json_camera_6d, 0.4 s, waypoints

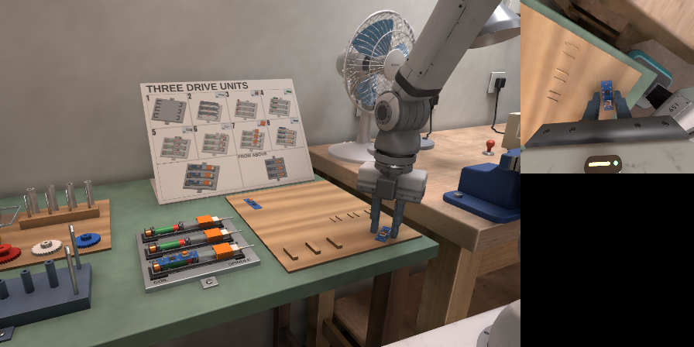R 238 105 651, 0 94 34, 84 18 -51, 26. Camera 1172, 0 -94 -33
{"arm": {"position": [0.238, 0.105, 0.651], "rotation": [0.541, -0.281, 0.793, 0.841, 0.183, -0.509], "gripper": 0.026}}

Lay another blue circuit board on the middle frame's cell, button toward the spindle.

{"arm": {"position": [0.238, 0.105, 0.650], "rotation": [0.541, -0.281, 0.793, 0.841, 0.183, -0.509], "gripper": 0.000}}
